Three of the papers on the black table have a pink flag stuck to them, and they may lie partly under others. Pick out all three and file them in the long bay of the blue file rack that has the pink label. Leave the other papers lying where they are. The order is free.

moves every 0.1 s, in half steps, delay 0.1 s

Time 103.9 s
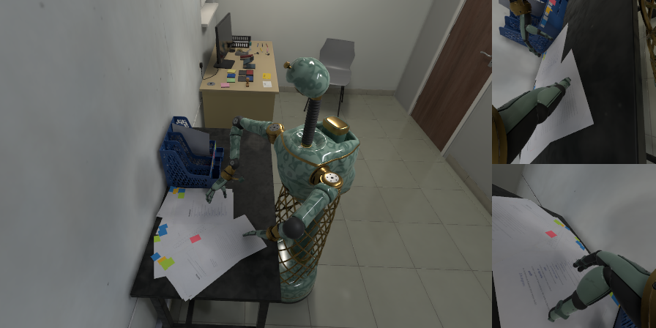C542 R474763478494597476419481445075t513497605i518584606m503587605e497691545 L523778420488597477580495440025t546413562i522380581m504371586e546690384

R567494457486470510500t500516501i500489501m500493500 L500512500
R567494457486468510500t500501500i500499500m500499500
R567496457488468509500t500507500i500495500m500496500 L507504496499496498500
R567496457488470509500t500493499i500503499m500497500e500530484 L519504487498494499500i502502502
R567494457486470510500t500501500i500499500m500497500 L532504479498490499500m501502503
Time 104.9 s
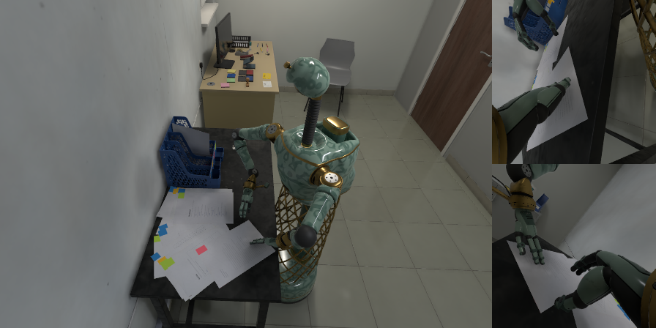C542 R511760454497586449467451419052t513509606i518573606m503575605e496706534 L535779412490597476587496450027t546413562i523377579m504370584e558692376

R567496457488468509500t501513497i500493499m500494499e498530463 L551504466499484496500m500503504e548500479
R565496458486470510500t500502500i500498500m500498500e502530462 L553504465499486496500m500504504
R565494458486470510500t500510499i500491499m500494500e501528456 L553504465497486497500m499504505
R565494458486470510500t499493501i500501500m500499501e500526452 L553504465497484497500m499504505
R562496461488472509500t499495500i500500499m500498500e502522454 L549504466499484496500m499504505
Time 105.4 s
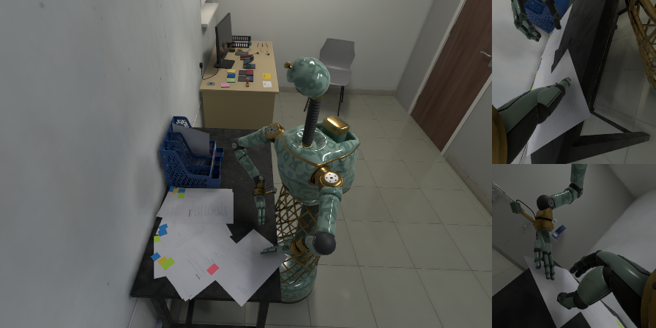C542 R527759443505580440494440420041t513515604i518568606m504570605e496712526 L547779403493597475592497461026t546413562i523378580m504370584e570692372

R553496465490476509500i500502500 L542504470499486496500
R541496475491482506500t500498500m500499500 L533506477497490497500m499505505
R527498485495488503500m500499500 L523506486497492497500
R514500492498492501500 L514504492
Li502504504
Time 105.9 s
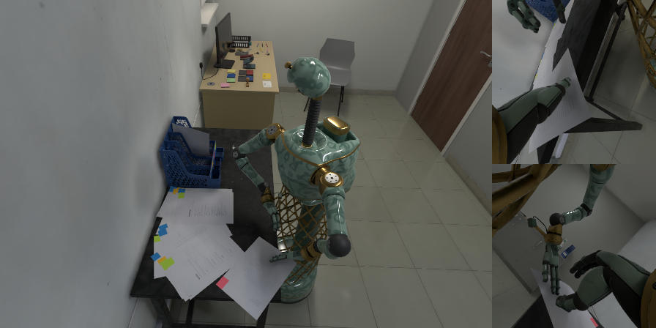C542 R540758434513574434514433427045t512511605i518568605m504568605e496717515 L557779397495597475596497471026t546413562i522378580m504370585e580690370

R501500502500500500500
Li502505505
Li502505505m499505505
R502500499 Li502505505
Li502505505
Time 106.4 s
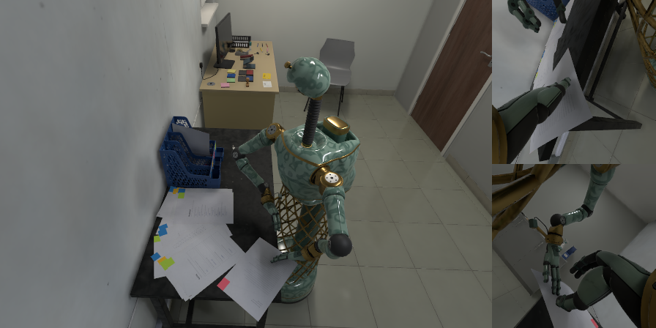C542 R541758434513574435515433427044t512511605i518568605m504568605e496717515 L557779396495597474596497471025t546413562i522379581m504371585e581690370

L503504497i502505505m499505506
L503496497i502506506
L505486497
L505468488501500496500i501503504m499503503
L504450482504502499500i500500501m500499499
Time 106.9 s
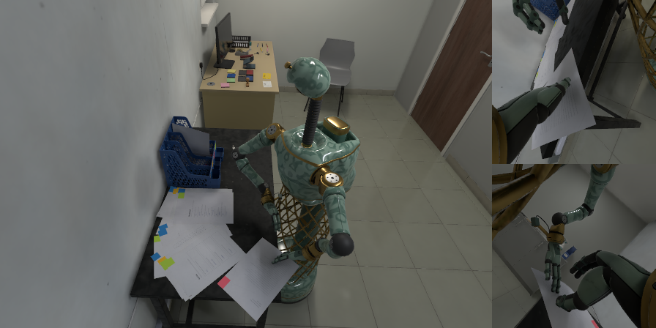C542 R541758433513575435515433427044t512511605i518568605m504568605e496717514 L558775395497597475595495471020t546413562i524384586m503376591e583685369

L505440472508502500500i499496496m501496496e513418501
L506438459510504499500i499496495m501496495e488410507
R502500501 L507436450513506501500e490408515
R505502495500498500500 L511428449517506502500i499498498e490410523
R513506486500496500500 L515422448521506501500e473418530
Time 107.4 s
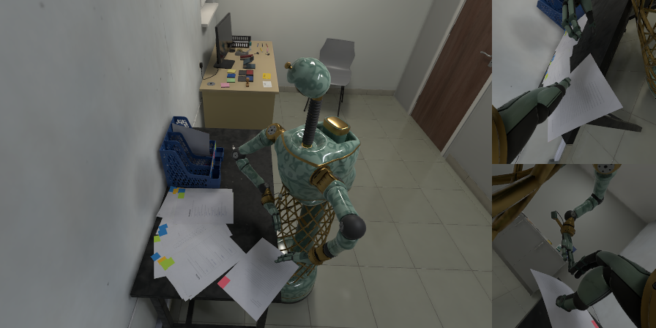C542 R541758433513575435515433427044t512511605i518568605m504568605e497717515 L559760385495599485594500466024t546413562i523380582m504372586e584666370

R522514475500494500500 L514424451525510502500e456440528
R531520463500492500500 L513426455529512501500e452466521
R537522453500490500500 L513426455533514499500e462486512
R541524452500488500500 L510426454535514501500e480502503
R538522457500490500500 L510426452535514501500
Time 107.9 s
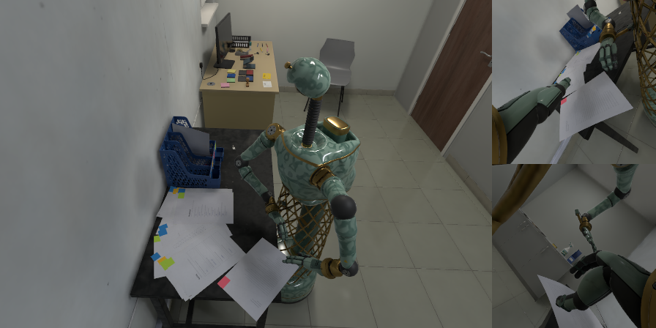C542 R550763422519575436521433428044t512511605i518568605m504568605e502722501 L563737370493598516590513458025t546413562i522379581m504371585e574652377

R532518465500492500500 L510430454533512501500
R521512478500494500500 L511438462530510502500
R511506489 L507448471523510502500
R505502497 L504464482516508500500
L502480493510504499500
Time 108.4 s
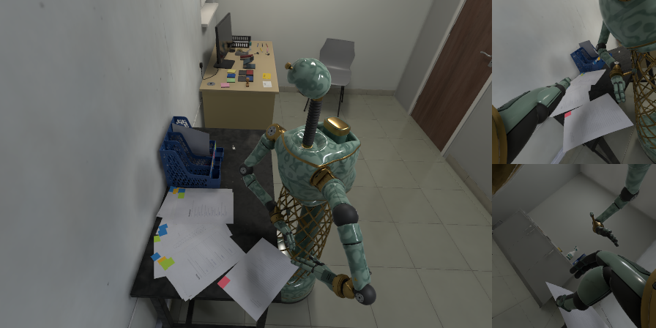C542 R555766415522575437524434429044t512511605i518568605m504568605e506724495 L566721360495592540585525454025t546413562i522379581m504371585e577658374

L500490500504502501500
hold
hold
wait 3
R499500504 L498500507
L494500510
